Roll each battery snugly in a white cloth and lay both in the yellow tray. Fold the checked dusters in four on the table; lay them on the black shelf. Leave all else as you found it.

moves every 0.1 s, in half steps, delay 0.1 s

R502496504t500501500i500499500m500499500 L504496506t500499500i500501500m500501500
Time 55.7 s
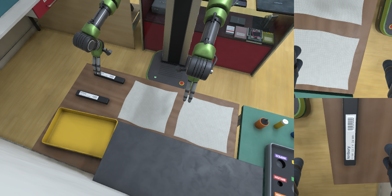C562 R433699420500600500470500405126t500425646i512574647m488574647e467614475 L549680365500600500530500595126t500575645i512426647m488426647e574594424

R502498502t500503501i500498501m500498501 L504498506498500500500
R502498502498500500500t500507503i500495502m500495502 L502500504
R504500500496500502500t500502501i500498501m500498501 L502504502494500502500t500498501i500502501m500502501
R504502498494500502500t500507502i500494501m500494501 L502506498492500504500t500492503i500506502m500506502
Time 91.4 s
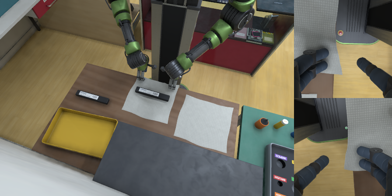C562 R492722415501600504465504406047t500468646i512530646m488533646e461623466 L537722399502600504534495594046t500531645i512469647m488468647e594625418

Rm500496501 Li500501500
Rm500496500 Lm500502500
Lm500502500
Lm500503500
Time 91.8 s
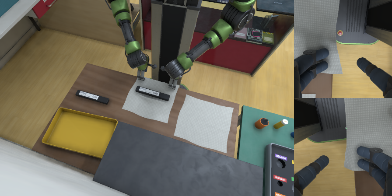C562 R492722415501600504465504406045t500468646i512530646m488531647e461623466 L537722399502600504534495594045t500531645i512469647m488468647e595624418

hold
L500502502500500500500
R500504504496500502500 L500502502494500502500
R500504504488500504500 L502504502486500506500
R502508506478500506500 L502506504478502508500
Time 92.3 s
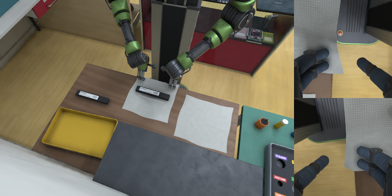C562 R492722415501600504465504406045t500468646i512530646m488530647e461623467 L537722399502600504534496594044t500531645i512470646m488470647e595624418

R502510506472500510500m500499500 L502508504470500511500
R502512506466500511500 L500510504466500513500
R502512506464500511500 L502510504464500515500m500500501
R500512504464500511500 L502510504466500515500m500499500
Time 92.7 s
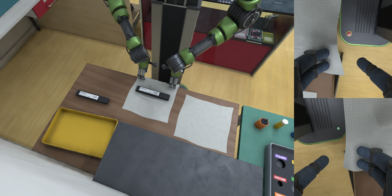C562 R492724416496599490466489407045t500468646i512530646m488529646e454621470 L538724400497599489534512593044t500531645i512470646m488471647e602623418

R500512502464500513500 L502512502466500515500i500499500
R500512502464500513500m500500501 L500512502466500513500
R500512502464500513500 L500512502464500513500m500499500
R500512502466500511500m500501500 L500510502464500515500
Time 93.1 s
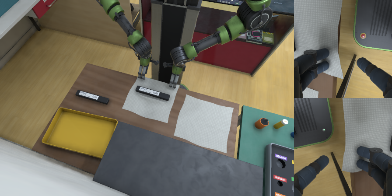C562 R492725416488595470468467411045t500468646i512530646m488529646e443619468 L538725400489595469533533589044t500531645i512470646m488470647e610621412

R500512500466500511500 L500510500466500515500
R502510500470498509500 L498508500472500512500
R502508500476498506500t500501500 L500506500478500510500
R502502498t500505499i500497500m500496500 L498502500486502506500t500496499i500503499m500503499
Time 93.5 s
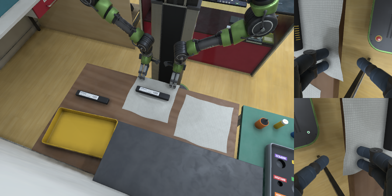C562 R492727416482586452471449419045t500468646i512530646m488530647e434618456 L538727399483586452530551580045t500531645i512469646m488470647e611620402

Rt500505500 L498500498t500496500i500504500m500504500
R500496496i500496500m500496500 L498498496t500496500i500505500m500504500
R498496496t500504499m500497499 L500496496t500498500i500502500m500502500
R498496494t500511497i500492499m500491498 L500494496t500490498i500507499m500508499
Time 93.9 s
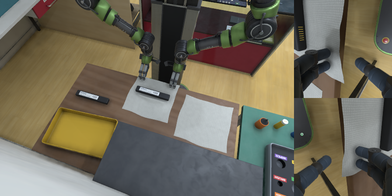C562 R492727415481583447472444422038t500473645i512528646m488528647e433618452 L537727399480582447529557577038t500528645i512473646m488473646e611620398

R498496494t500505500i500496500m500495500 L498494494t500496500i500504500m500505500
R498496494i500496501 L498496494t500496501i500504501
R498496496t500501502i500497501m500497501 L498496494t500498501i500503501m500503501
R498496496i500496501m500496501 L498496494t500497500i500504500m500504500
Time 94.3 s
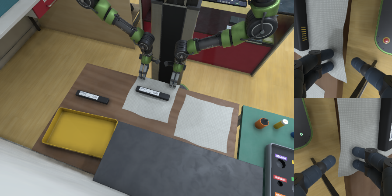C562 R491726414481583447472444422027t500479645i512523646m488522646e433618454 L537726398480582447529557577028t500522645i512477646m488478646e611620400

R498496494t500503499i500497499m500498499 L498496494t500497499i500503499m500502499
R498496494t500510496i500492497m500492497 L498496494t500490497i500508498m500507498
R498494494t500505500i500494500m500495500 L498494496t500496500i500505500m500504500
R498492496i500497501m500497501 L500492496
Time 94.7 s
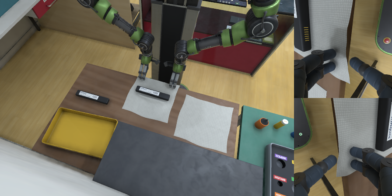C562 R491726413481583447472444422019t500483644i512518646m488518646e433618455 L536726397480582447529557577019t500518644i512481646m488482646e612620401

R500490496t500500502i500498501m500499501 L500490498t500499502i500503501m500502501
R500488498t500502501i500496501m500496501 L500488498t500497501i500504501m500503501
R500486498t500505500i500495500 L498486500t500496500i500504500m500504500
R500486500t500505500i500495500m500496500 L500486500t500495500i500505500m500505500
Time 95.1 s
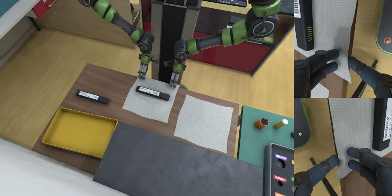C562 R491724412481583447472444422011t500486645i512514647m488515646e433618456 L536724396480582447529557577011t500514645i512486647m488485646e613619401

R500486500t500505500i500494500m500494500 L500488500t500495500i500506500m500505500
Rt500505500i500494500m500494500 L500490500t500495500m500505500
Rt500505500i500494500 Lt500495500i500505500m500505500
Rt500505500i500494500m500494500 Lt500495500i500506500m500505500
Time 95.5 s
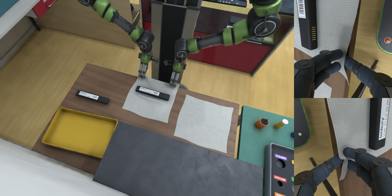C562 R491722412481583447472444422000t500492646i512508647m488509647e432617457 L536722396480582447529557577000t500509645i512492647m488491647e614619401

Rt500505500i500493500m500494500 Lt500495500i500506500m500505500
Ri500494499m500493499 Lt500495500i500506500m500505500
Rt500510495i500491495m500492496 Lt500496499i500504498
Rt500519490i500484492m500485492 Lt500488494i500511495m500509496
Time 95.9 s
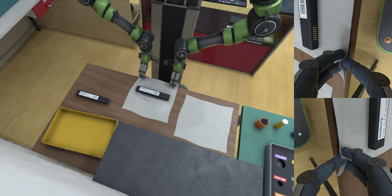C562 R491722412481583447472444422000t500494647i512505649m488506648e432617457 L536722396480582447529557577000t500506647i512495649m488494648e614619401

Rt500525485i500479489m500480489 Lt500480489i500518491m500516492
Lt500475485i500521489m500519489
Lt500476486m500519490
hold
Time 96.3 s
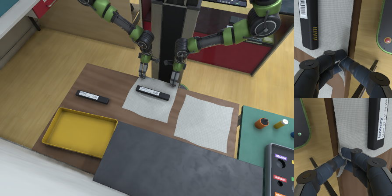C562 R491722412481583447472444422000t500496646i512504648m488505647e432617457 L536722396480582447529557577000t500505646i512496648m488496647e614619401

hold
R500496500 L500498500
R500492498 L500494498502500500500
R500486496504502498500 L498486494504500498500
R500480494506502498500 L496480492508498498500
R500474490510502496500 L494474488510500496500
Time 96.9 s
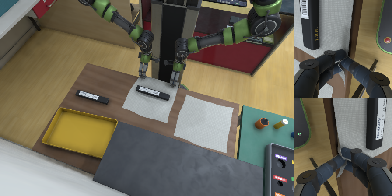C562 R491721412481583448472444422000t500496646i512504648m488505647e432617458 L536721396480583447529556578000t500505646i512496648m488496647e614619402

R498468486512500496500 L494470484512500496500
R498468482512500496500 L492468482514500494500
R496468482514500496500 L492468480516500494500
R494468478516502494500 L490470478518500494500
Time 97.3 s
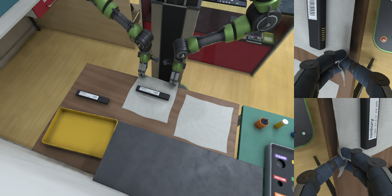C562 R490717410483587453470450419000t500496646i512504648m488505647e435616466 L535717393482586453530550581000t500505646i512497647m488496647e615618409

R492468476518502492500 L490470474518500494500
R490470472520500492500 L490472472520500492500
R489472470522500492500 L489472468522500492500
R489476468522500494500 L489476466522500492500
